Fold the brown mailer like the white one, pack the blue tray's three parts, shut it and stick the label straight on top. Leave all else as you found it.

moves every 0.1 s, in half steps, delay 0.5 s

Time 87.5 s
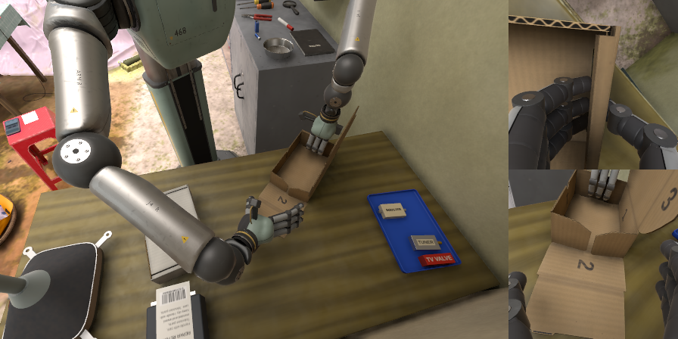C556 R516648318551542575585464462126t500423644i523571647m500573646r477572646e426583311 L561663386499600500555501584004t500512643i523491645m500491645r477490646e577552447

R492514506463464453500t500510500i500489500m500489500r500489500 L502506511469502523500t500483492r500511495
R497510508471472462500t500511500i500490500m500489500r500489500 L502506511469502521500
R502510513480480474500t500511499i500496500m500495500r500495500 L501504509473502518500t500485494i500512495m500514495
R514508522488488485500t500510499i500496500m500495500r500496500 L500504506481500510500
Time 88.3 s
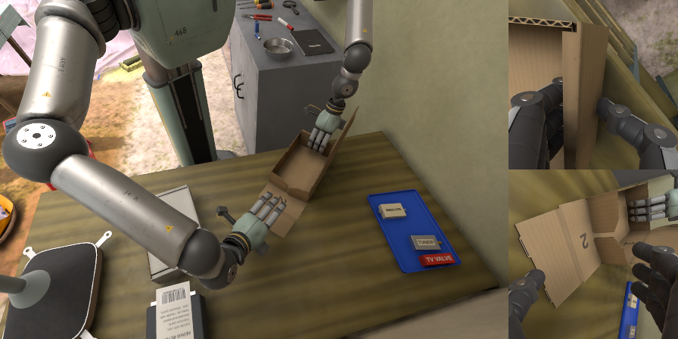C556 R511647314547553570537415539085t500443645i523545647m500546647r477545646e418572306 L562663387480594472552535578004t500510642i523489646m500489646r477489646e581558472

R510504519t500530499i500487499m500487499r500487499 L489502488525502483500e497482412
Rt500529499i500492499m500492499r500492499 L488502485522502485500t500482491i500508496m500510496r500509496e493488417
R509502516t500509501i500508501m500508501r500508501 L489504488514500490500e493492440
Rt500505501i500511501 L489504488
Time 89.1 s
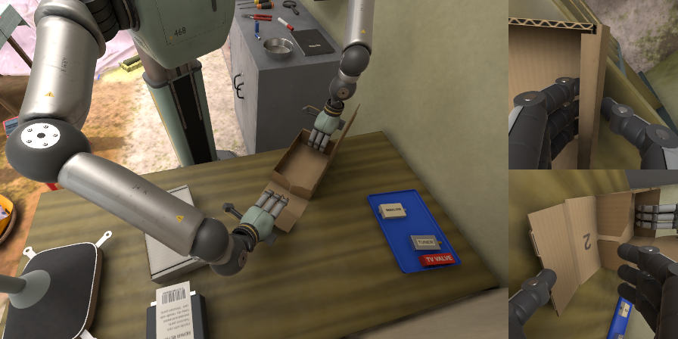C556 R515650317547556568532417546061t500454644i523532646m500532646r477532646e420572306 L562663388491599488555515582004t500514643i523492645m500493645r477493645e580554461

R503502510t500516501 L492504493495500502500
R494504494508498496500t500517501 L496504501491500507500
R486506478t500517500 L499504508483500511500
R484510473506498496500t500514500 L504504514474498519500
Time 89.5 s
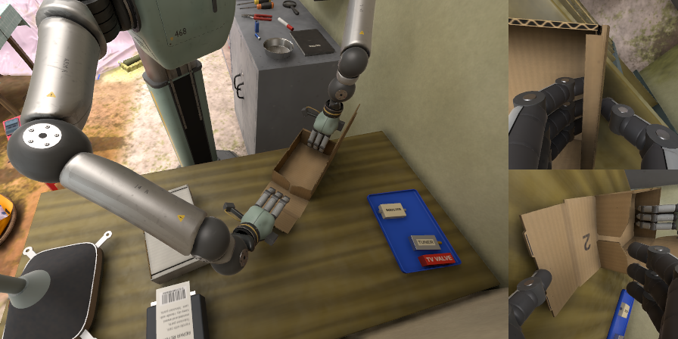C556 R516650318547556568532417546078t500447644i523543647m500543647r477543647e420572306 L562663388493599490555513583004t500514643i523492645m500493645r477493645e580553458

R485510478t500504500 L505504517469498523500t500482492i500510496m500511495r500509496
R489510490t500495500 L505504517464500525500i500511495r500511494
R494508498t500492500 L505504515464500523500
R497504501t500493500 L507504511473500518500t500485493i500513494m500514493r500513494
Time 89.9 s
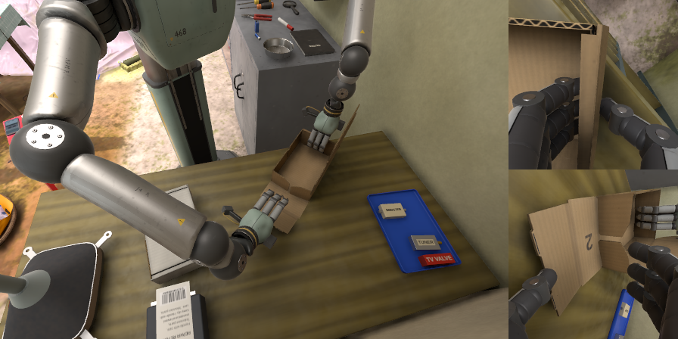C556 R514651316546555570531416546070t500456645i523543647m500543647r477543647e421572307 L562663388490598486555518582004t500513643i523491645m500492646r477492645e580554460

L504502508481500512500
R498500499t500497500
L499502502
hold
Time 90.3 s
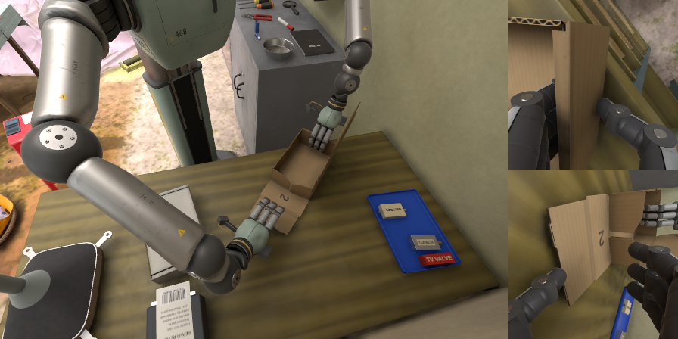C556 R512654312547553571529415544064t500462645i523543647m500543647r477543647e423573307 L563663390475590463549544575004t500510642i523489646m500489646r477489646e580559479

hold
R510492520 L497500501506500496500
R523486538 L496500499514500490500
R526484541 L491500495527500482500e512476430
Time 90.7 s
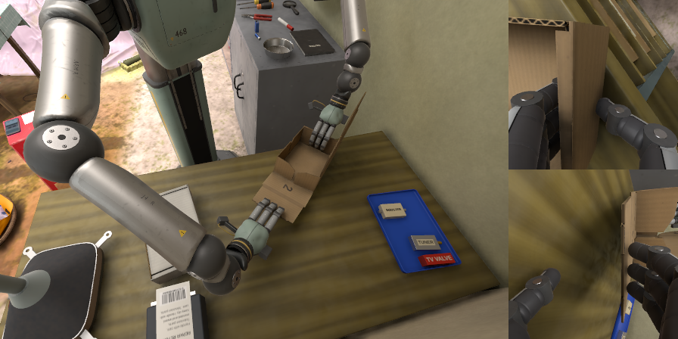C556 R512654312547553571529415544069t500456645i523543647m500543647r477543647e424574307 L563663390469583454545556570004t500510642i523489646m500489646r477489646e579562488

R522486535500498500500 L490500492538498475500t500486494
R512490521 L492502493536498475500
R506494508 L493502495527500482500
L497502501516500491500
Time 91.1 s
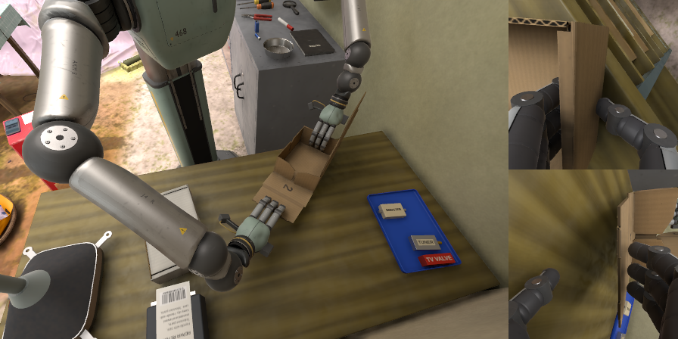C556 R514653314547553571529415544070t500456645i523543647m500543647r477543647e423574307 L563663390471585456547553571003t500510642i523489646m500489646r477489646e579562487

R501498504 L499504504506500496500
hold
hold
L499498502
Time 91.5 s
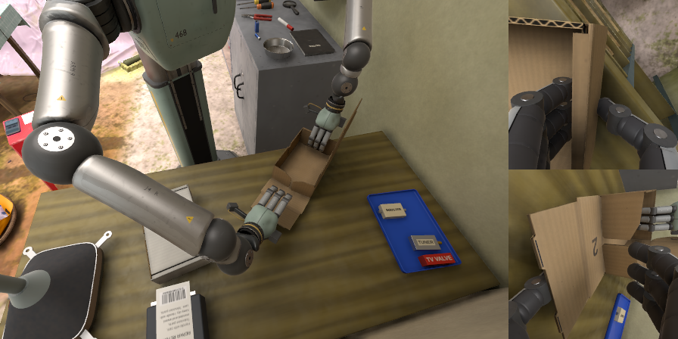C556 R518651320546553571529415544070t500455645i523543647m500543647r477543647e423574307 L562663389487597480553524582004t500512643i523490645m500490645r477490646e581555467

hold
hold
Lt500483492i500511495m500512495r500511495
hold
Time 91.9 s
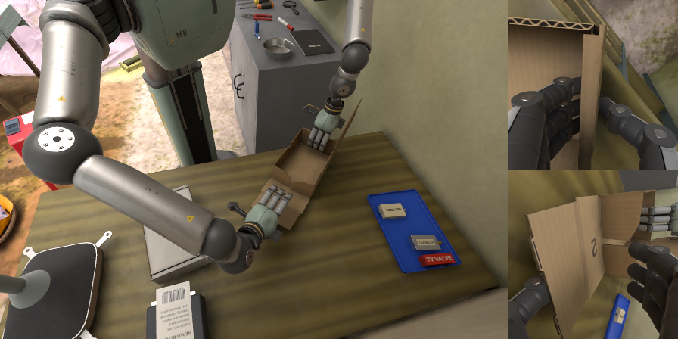C556 R518651321546553571529415544070t500455645i523543647m500543647r477543647e423574307 L562663389488598482553521582004t500512643i523490645m500490645r477491646e580555465

Rt500502500i500498500m500498500r500498500 Lt500489495i500507497m500508497r500507497
R497498501t500505500i500495500m500495500r500495500 Lt500497499i500502499m500502499r500502499
Lt500501500i500499500m500499500r500499500
Rt500504500i500495500m500495500r500495500
Rt500505500i500495500m500495500r500495500 Lt500501500i500499500m500499500r500499500
Rt500505500 Lt500501500
Rt500502500i500499500m500499500r500499500 Lt500504500i500496500m500496500r500496500
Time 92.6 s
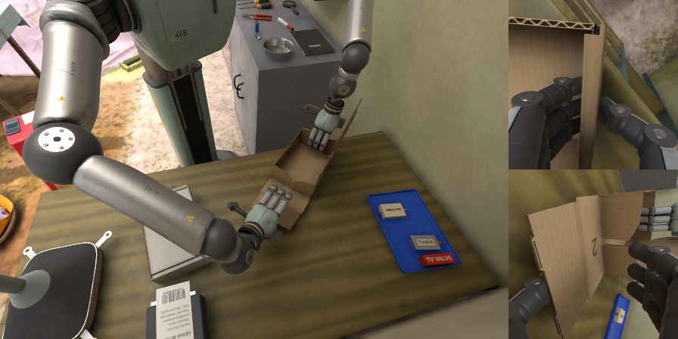C556 R518651321546553571529415544070t500455645i523543647m500543647r477543647e423574307 L562663389488598483553521582004t500512643i523490645m500491645r477491646e580555465

Rt500508499i500496499m500495499r500496499 Lt500509500i500492500m500491500r500491500
Rt500513498i500492499m500492499r500492499 Lt500511501i500491501r500491501
Rt500501500i500499500m500500499r500499500 Lt500506501m500493501
Rm500502500
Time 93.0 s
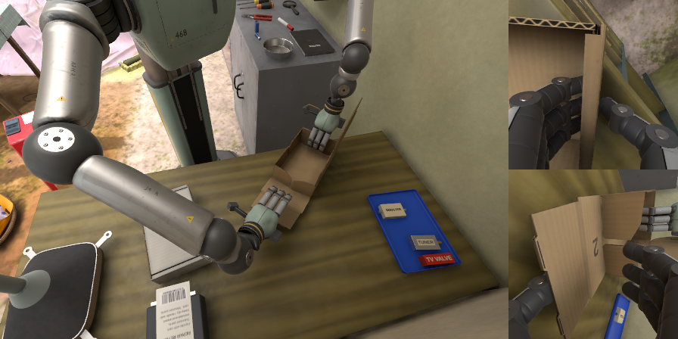C556 R518651320546553571529415544059t500460645i523537647m500537647r477537647e423574307 L562663389488598483553521582008t500514644i523489646m500489646r477489646e580555465

Lr500498500
Li500499500
hold
Rm500501500 L497500501
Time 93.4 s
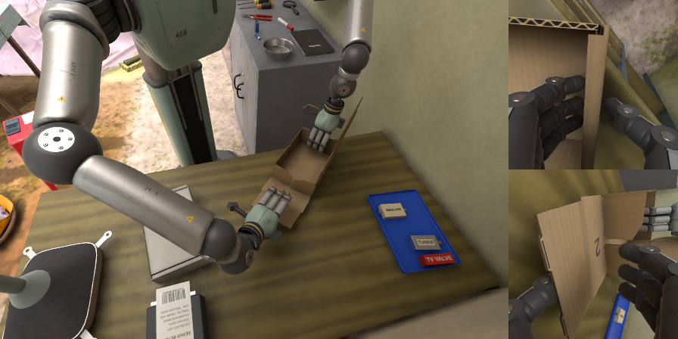C556 R518651320546553571529415544047t500467645i523532646m500532646r477532646e423574307 L562663389488598483553521582021t500521644i523482646m500482646r477482646e580555465

L496502501503500497500
L494502500508500494500
L492498497514500490500
L490496492520500486500
L488496492524500485500
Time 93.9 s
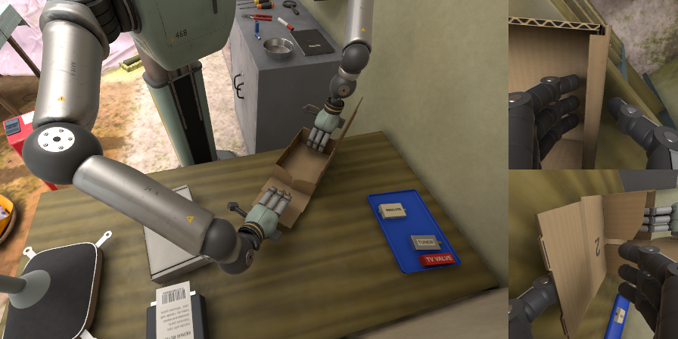C556 R518651320546553571529415544051t500465645i523533647m500533646r477533647e423574307 L562663389488598483553521582027t500524645i523479646m500479647r477478647e580555465

L487498493524500485500
R501494504497500501500 L489502494520500486500
R504482512495500502500 L489506494517500489500
R511464523492500506500 L494512500511500493500
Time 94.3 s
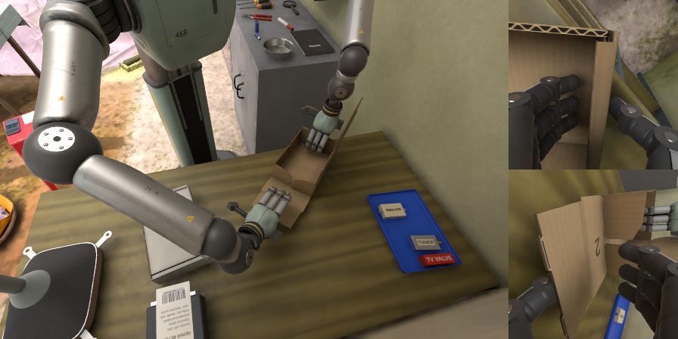C556 R518651321546553571529415544052t500464645i523533647m500534646r477533647e423574307 L561664389492599488554514583027t500524645i523478646m500479647r477478647e580554460

R520448534488500509500 L495518502
R531436545487500508500 Li500498501m500497501r500497501
R536436555487500508500t500502499 L498516506502500501500t500498500
R541446563487500508500 Li500497502m500496502r500496502
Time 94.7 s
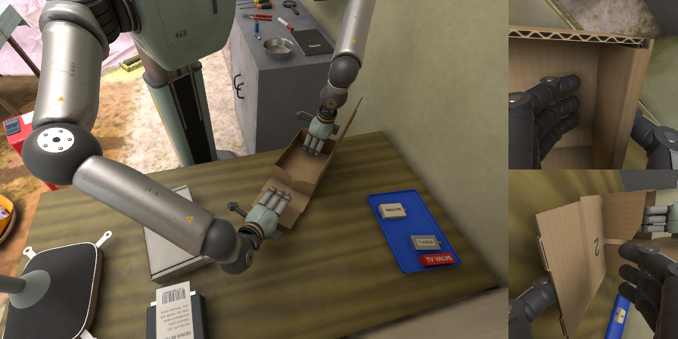C556 R518651321546553571529415545052t500464645i523533647m500534646r477533647e423574307 L559663387503600505554494584028t500524645i523478646m500479646r477479646e576552443

R548456570487500508500t500503499 Li500496502m500495502
R550472575488498509500 Lr500495502
R547482572491500507500 Lt500497499i500495502m500494502r500494502
R535490557492500506500t500503500e542490513
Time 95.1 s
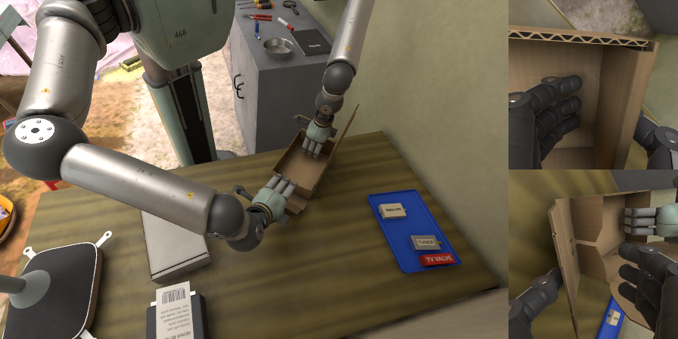C556 R523639328543562566534422552054t500463645i523533647m500534646r477533647e422567306 L559664386506599509554489584027t500525645i523480645m500481645r477480645e574553438

R523494538e532488507 Lt500496500i500494503m500493503r500493503
R510498519e515496505 Lt500497500
R504498506500500500500 Lm500493503r500493503
Rt500504500 Lt500497499i500494502m500493502
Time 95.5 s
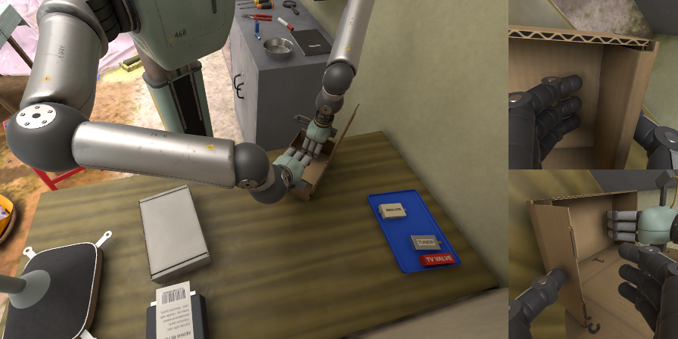C556 R531632341539570560538428559053t500463645i523533647m500534646r477533647e429564307 L559664386506599510554489584027t500525645i523480646m500481646r477480645e574553438

Rt500505500 Lm500492502r500493502
R494500494t500504500i500497500m500498500r500497500 Li500493502r500492503
R475500468t500506500i500494500m500494500r500494500 Lt500497499m500491502
R455500440t500509500i500491500m500491500r500491500 Lr500492503
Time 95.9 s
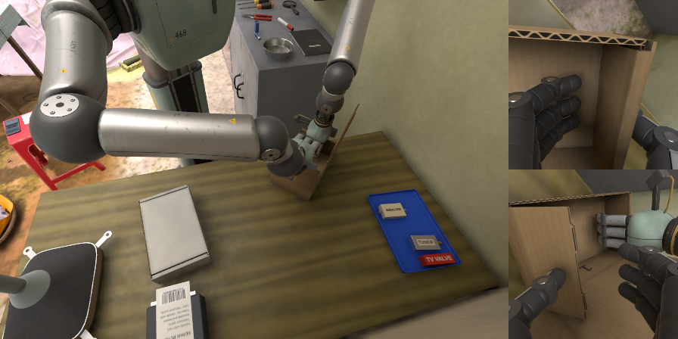C556 R537631350537573557540432561054t500463645i523533647m500534646r477533647e435562309 L559664386506599510554489584027t500524645i523479646m500480646r477480646e574553438

R442506418t500503500i500489500m500489500r500489500 Li500493502
R437514408503500499500t500498500i500495500m500490500r500495500 Lr500492502
R436520403i500495500m500495500r500495500
R441528409503500499500t500502500i500499500m500501500r500499500 Lm500491502r500492502
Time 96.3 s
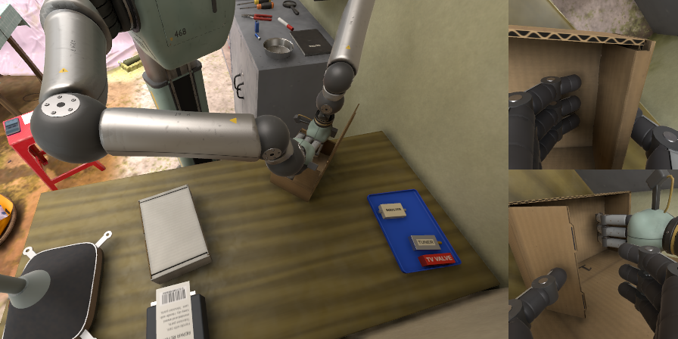C556 R537631349537573557540432562052t500464645i523533647m500534646r477533647e435562309 L559664386506599509554489584027t500524645i523479646m500479646r477479646e574553438

R444542417503500499500t500510498i500496499m500499499r500496499
R454556433504500499500t500501500i500499500m500500501r500499500
R473566461505500498500t500502500i500498500m500497500r500498500
R493566489503500497500t500503500e517528506 Lt500499499
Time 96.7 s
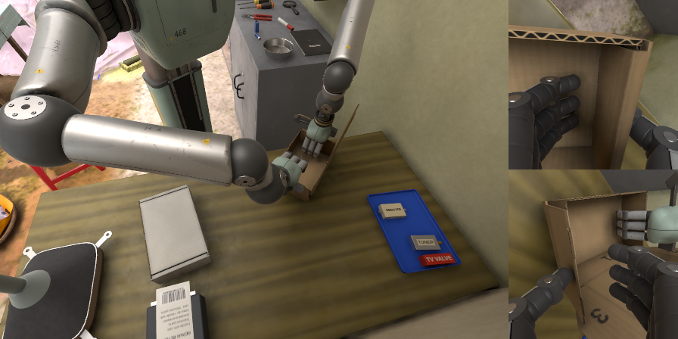C556 R525632333537573558539431561037t500468645i523523647m500523646r477523647e425561306 L559664386506599509554489584027t500523645i523478646m500479646r477479646e574553438

R514554522m500498500 Lr500492503
R529530544t500505500 Lm500492503
R535504557497500501500t500504500 Lt500499500
R536482555495500502500t500504500
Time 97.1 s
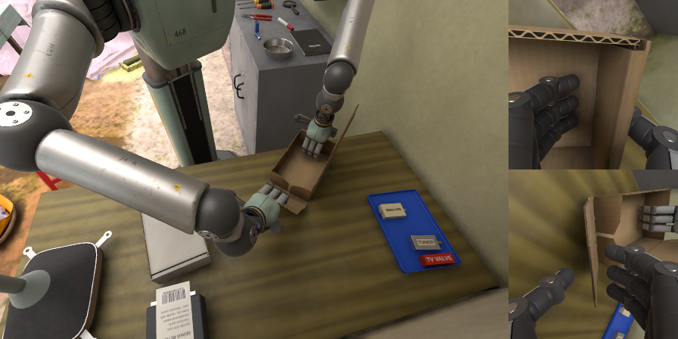C556 R514641315538571560539429559032t500472644i523520646m500521646r477520646e420563305 L559664386506599509554489584027t500523645i523478646m500478646r477478646e574553438

R539470558490500505500t500503499i500498499m500498499r500498499 Li500495502
R539466558486500510500t500511496i500494498m500494498r500494498 Lt500500501m500493502
R540468561480500514500t500515494i500491497m500491497r500491497 Lt500501500
R540478561473500518500t500512496i500494498m500494498r500494498
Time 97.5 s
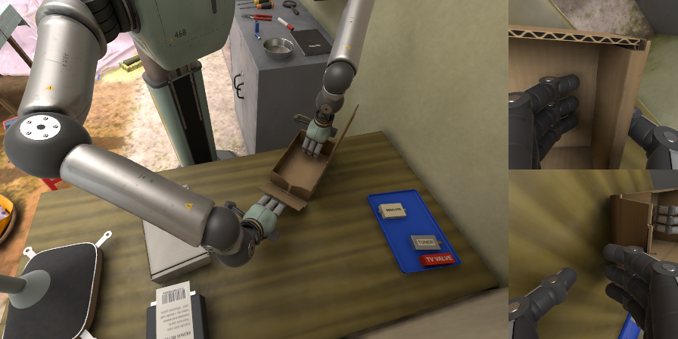C556 R515652318539569561537428558027t500474645i523519647m500519647r477519646e423569306 L559664386506599509554489584028t500523644i523478646m500478646r477478646e574553438

R537492558462500525500t500495503i500506502m500505502r500505502
R532506547453500530500i500510504e609448540
R525516536450500533500t500491504i500511504m500509503r500508503
R519528530453500530500i500511503m500509503r500508503
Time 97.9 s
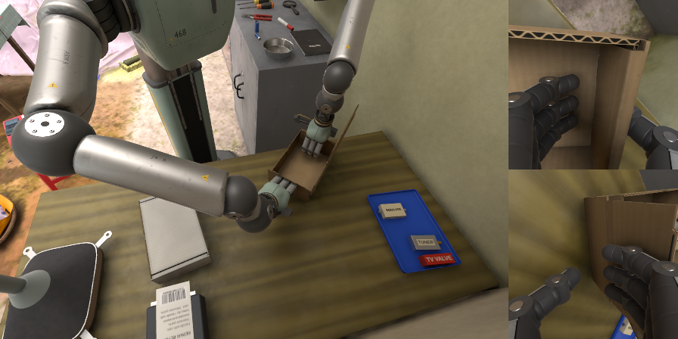C556 R523647330536575556540433563020t500480644i523517646m500517646r477517646e426567307 L559664386506599509554489584028t500523645i523477647m500478647r477478647e574553438

R512540519464500525500i500511503m500509502r500507502
R506544508473500518500i500506501r500505501 Li500495502
R501546504483500511500i500498499m500501500r500504501
R497546501491500507500m500498500r500503501 Lr500492502
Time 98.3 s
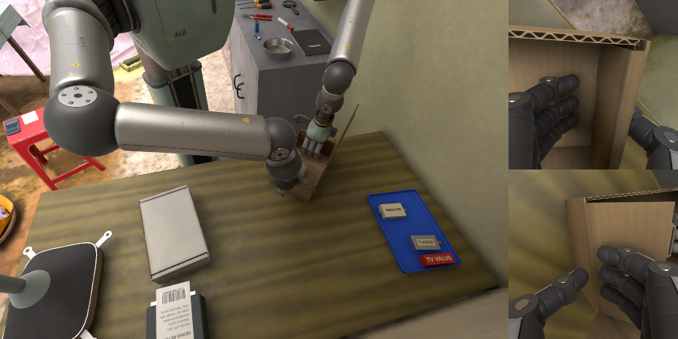C556 R530646341522592533550460577012t500484643i523513645m500513645r477514645e443558312 L559664386506599509554489584028t500524645i523478647m500478647r477478647e574553438

R496538501494500506500t500504499i500496499m500497499r500497499 Lm500493502
R496530501t500507498m500496499r500494498
Rt500508497i500497499m500496499 Li500496502
Rt500508497
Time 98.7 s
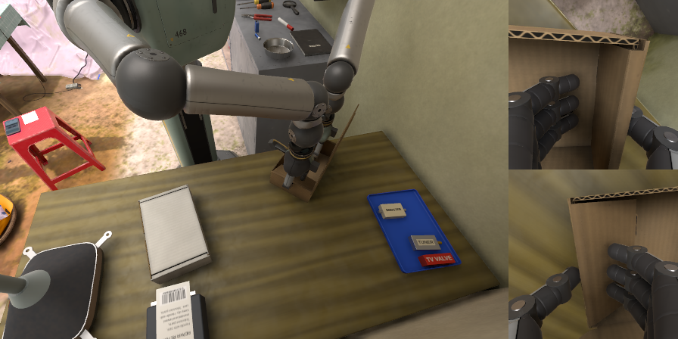C556 R533652344504600506554493584026t500478645i523524648m500522647r477521647e463554324 L559664386506599509554489584029t500524645i523477647m500478647r477478647e574553438

Rt500508498i500497499
Rt500508498
Rt500509497i500496499m500497499r500497499
hold
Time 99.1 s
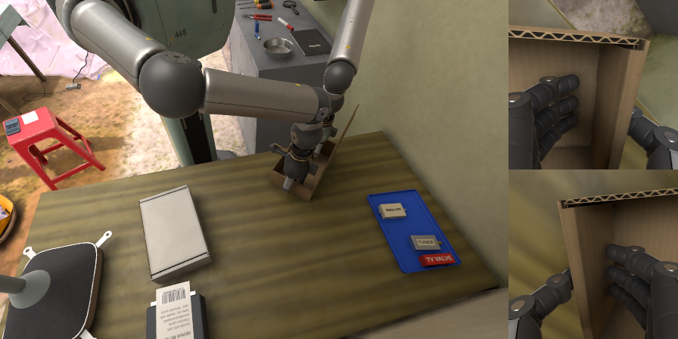C556 R533659344500600500554500584023t500479645i523520647m500520646r477521646e467557328 L559664386506599509554489584028t500524645i523477647m500478647r477478647e574553438

Rt500510497i500496499m500496499r500496499
R499506502503500499500t500511497i500496499
R499506502508500496500t500512496i500495499r500495499
R496508499515500493500m500495499 Lm500494502
R495508496524500487500t500513495i500494498
R494508494530500481500t500513495m500494498r500494498
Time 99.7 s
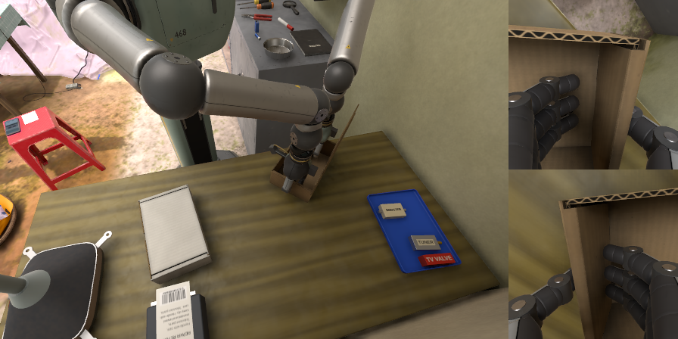C556 R533659344500600500554500584020t500481644i523518646m500518646r477519646e467558328 L559664386506599509553489584028t500524645i523478647m500478647r477478647e574553438

R493510495535498478500i500493497r500493498
R495510496535498478500t500512496i500492497m500493498r500492498
R495510496533500480500i500491497m500492497r500491497 Li500496501
R496508499525500483500i500491496m500491497
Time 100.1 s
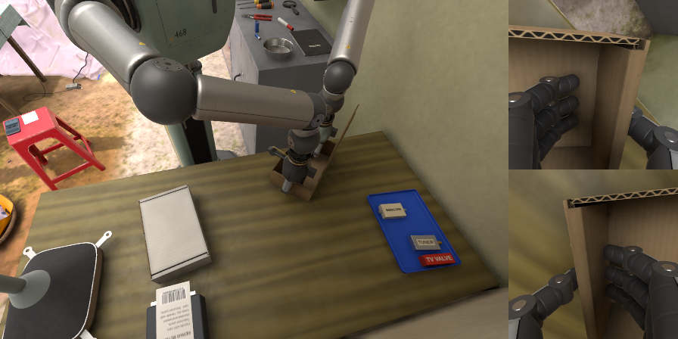C556 R533659344504600506554493584018t500482643i523518646m500518646r477519646e464558325 L559664386506599509554489584028t500524645i523478647m500478647r477478647e574553438

R498508499517500489500i500491496r500491497
R499506502510498495500t500509497i500490496m500491497r500490497
Rt500510497m500491497 Lm500493502
Ri500490497r500491497
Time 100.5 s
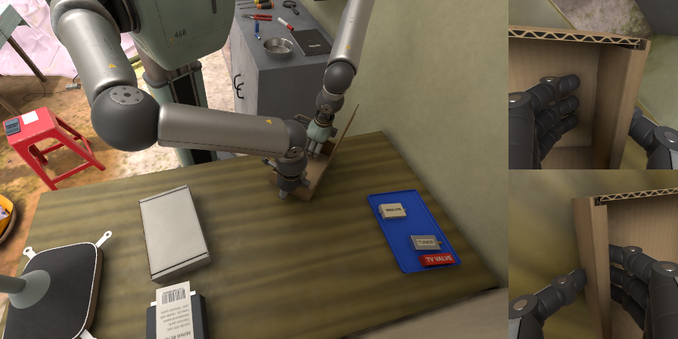C556 R532660342519594529551466579013t500487641i523517646m500518646r477518646e451564316 L559664386506599509553489584028t500524645i523478647m500478647r477478647e574553438

R501504504503500499500t500510497r500492497
Rt500510497i500491497r500492497
Rt500508498i500492497r500493498 Lr500491502
R502504505497500503500t500505499i500494497m500495498r500494498e517492506
